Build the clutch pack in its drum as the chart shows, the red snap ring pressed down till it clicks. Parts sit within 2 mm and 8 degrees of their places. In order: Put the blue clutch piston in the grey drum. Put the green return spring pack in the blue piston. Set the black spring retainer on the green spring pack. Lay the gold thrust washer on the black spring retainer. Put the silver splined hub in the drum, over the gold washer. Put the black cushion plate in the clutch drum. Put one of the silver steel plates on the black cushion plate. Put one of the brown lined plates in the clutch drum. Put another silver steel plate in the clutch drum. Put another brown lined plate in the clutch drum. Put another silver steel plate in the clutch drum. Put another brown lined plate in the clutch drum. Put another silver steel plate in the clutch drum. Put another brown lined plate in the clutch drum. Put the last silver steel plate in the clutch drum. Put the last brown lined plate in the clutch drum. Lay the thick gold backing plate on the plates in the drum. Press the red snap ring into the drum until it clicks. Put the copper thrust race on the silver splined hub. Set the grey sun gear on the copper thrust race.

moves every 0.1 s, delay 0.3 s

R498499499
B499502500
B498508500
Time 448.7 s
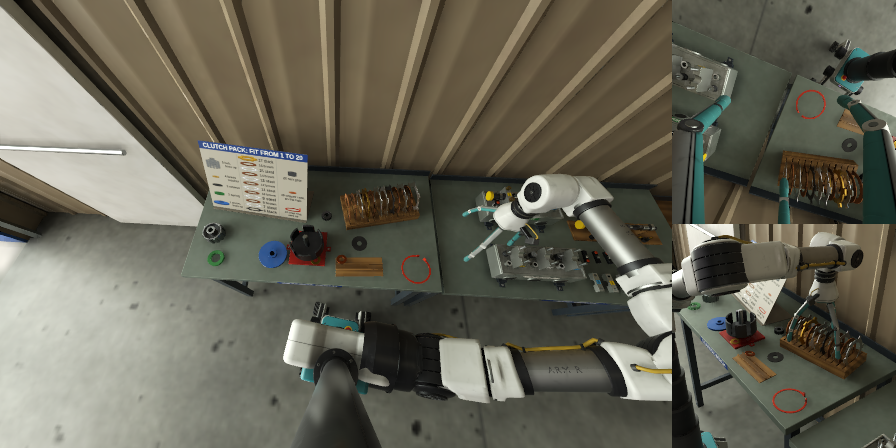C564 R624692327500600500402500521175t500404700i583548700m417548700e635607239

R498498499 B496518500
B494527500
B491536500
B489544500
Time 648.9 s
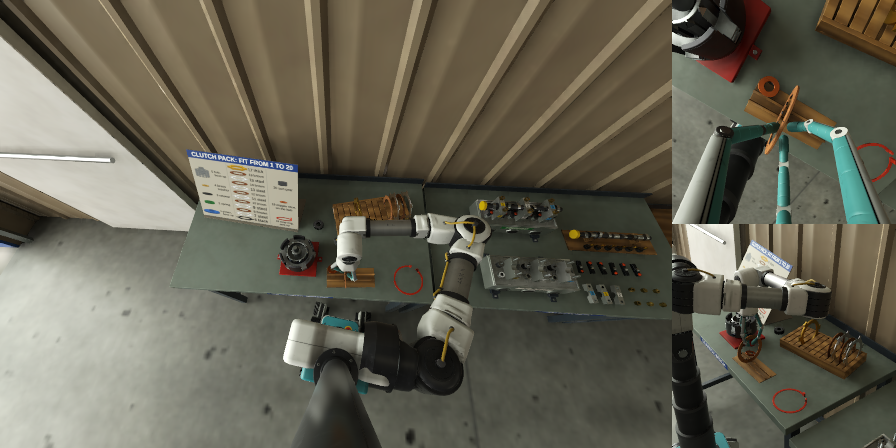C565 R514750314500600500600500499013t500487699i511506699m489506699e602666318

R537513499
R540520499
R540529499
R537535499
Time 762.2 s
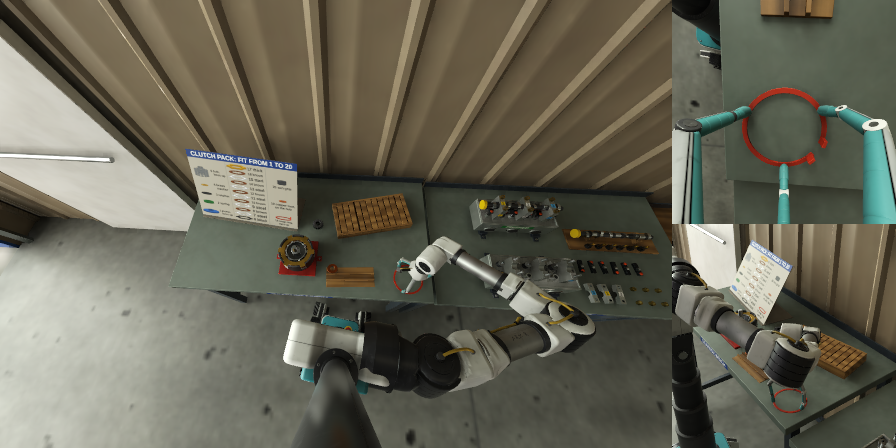C564 R582775311500600500548500588116t500437699i556532699m442533700e644668257

R494462500500501500500
R490455501500502500500
R485452502500504500500e500485503
R479452503500505499500
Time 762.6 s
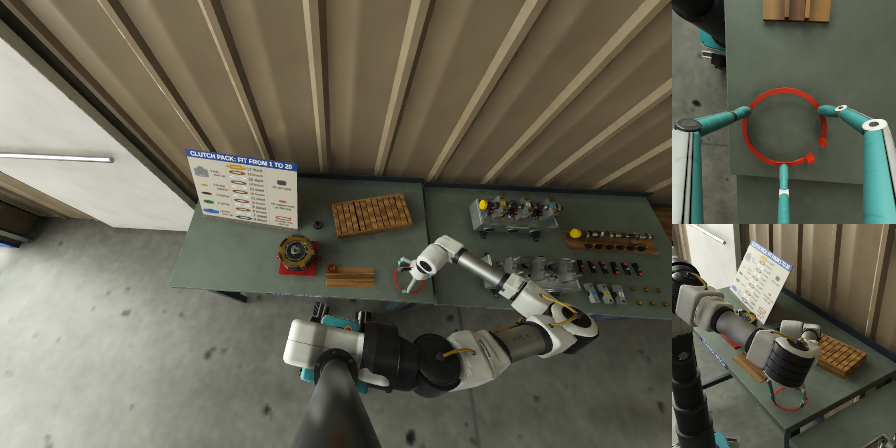C564 R582770311500600500548500588116t500437699i556532699m442533699e644667256

R472455505500507499500
R464461506499508500500
R459467508499510500500
R455474509500511500500
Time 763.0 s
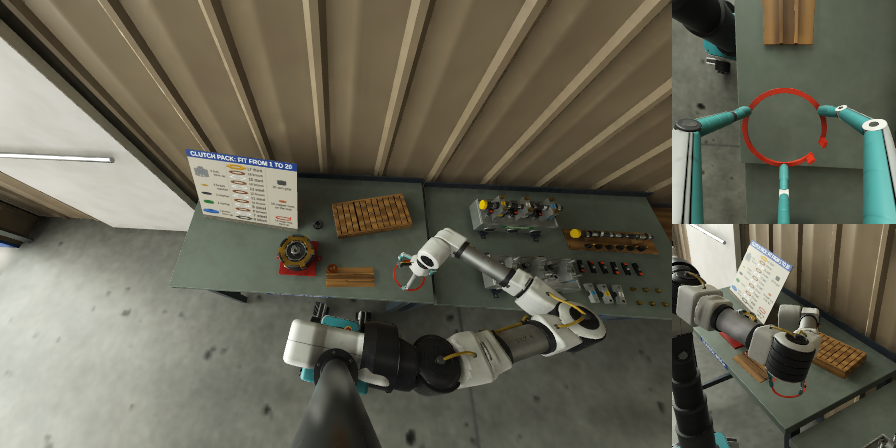C564 R577755312500600500552500585116t500437699i556532699m442533699e644662258

R451480509500512500500
R449485509500513500500
R448488509500513500500
R447490510500514500500e474502550
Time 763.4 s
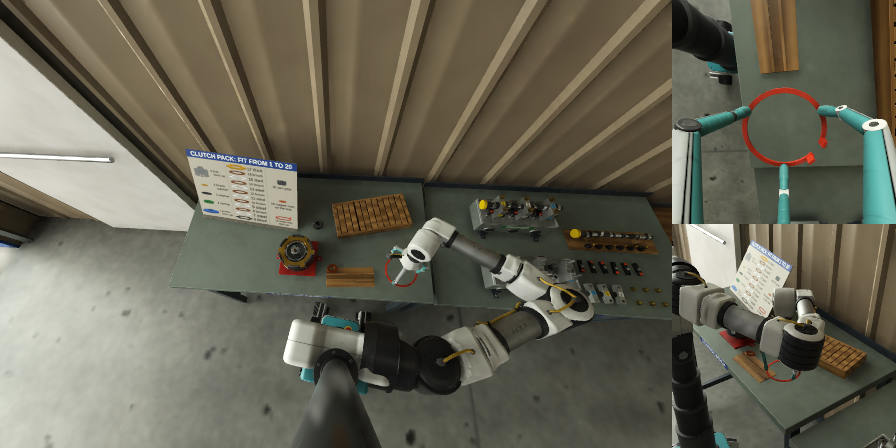C564 R565746315500600500561500579116t500437699i556532699m442533699e640662271

R447491510500513500500
R447491510501513500500
R447492509501513500500
R448492509501513500500
